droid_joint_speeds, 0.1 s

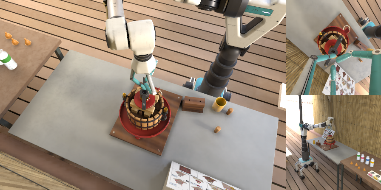R joints 133 67 -120 98 -74 94 103, 481 -352 366, 1 2 -100, -25 97 1, 9, tips 0 3 199, 13 7 152, -13 7 147. Torso joints 346. Base. Camera 885 -205 1091, -45 -17 -88, -32 95 -2

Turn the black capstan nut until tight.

[0.00, 0.00, 0.00, 0.00, 0.00, 0.00, 0.00, 0.95, 0.000, 0.000, 0.000, 0.000, 0.000, 0.000, 0.000, 0.000, 0.000, 0.000, 0.000, 0.000, 0.00]
